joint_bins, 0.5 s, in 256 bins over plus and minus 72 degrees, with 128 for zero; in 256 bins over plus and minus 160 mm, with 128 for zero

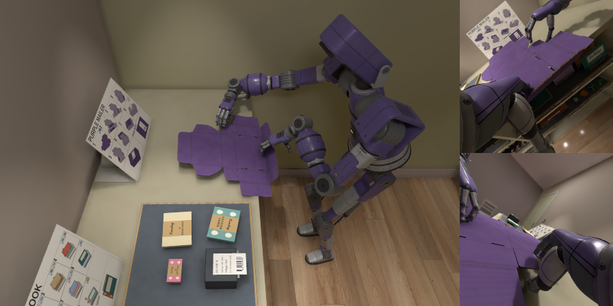R joints 59 39 -24 43 123 -76 -99, 563 -287 879, 27 54 -80, 36 71 61, 57, tips 15 11 124, 21 83 125, 4 83 126, -12 83 122. L joints 47 7 -71 115 -4 -98 59, 337 -103 850, -4 1 -100, -97 23 4, 96, tips 15 20 119, 21 -112 121, 4 -114 121, -13 -114 118. Torso joints 467. Base. Camera 717 965 2048, -10 -67 -74, -99 13 1

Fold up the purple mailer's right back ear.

133 122 125 124 125 122 127 150 128 128 128 128 128 128 128 128 128 128 128 128 128 128 128 129 128 127 128 255 128 128 128 128 128 128 128 128 128 128 128 128 128 128 128 128
